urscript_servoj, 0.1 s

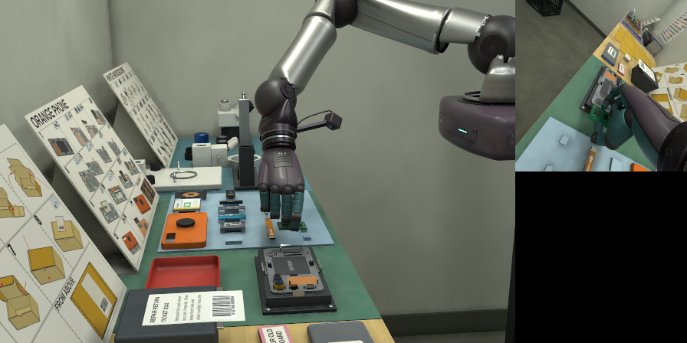R joints 35 76 63 100 -44 33 -56, 485 180 49, 0 0 -100, 0 100 0, 16, tips 17 25 107, 17 67 109, 7 44 68, -10 41 61, -22 40 55. Torso joints 720. Base. Camera 590 1148 406, -5 -97 -25, -100 6 -2
servoj([0.6174, 1.3180, 1.0997, 1.7478, -0.7726, 0.5842, -0.9834])
rq_move(213)
set_thumb([0.017, 0.025, 0.107])
set_index([0.017, 0.067, 0.109])
set_middle([0.007, 0.044, 0.068])
set_ring([-0.010, 0.041, 0.061])
set_little([-0.022, 0.040, 0.055])
set_torso([0.720])
set_base([0.000, 0.000, 0.0000])

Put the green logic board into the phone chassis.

servoj([0.4241, 1.2951, 1.0609, 1.6921, -0.7690, 0.5097, -0.8606])
rq_move(222)
set_thumb([0.017, 0.027, 0.106])
set_index([0.017, 0.065, 0.107])
set_middle([0.007, 0.044, 0.069])
set_little([-0.021, 0.040, 0.055])
set_base([0.000, 0.000, -0.0001])
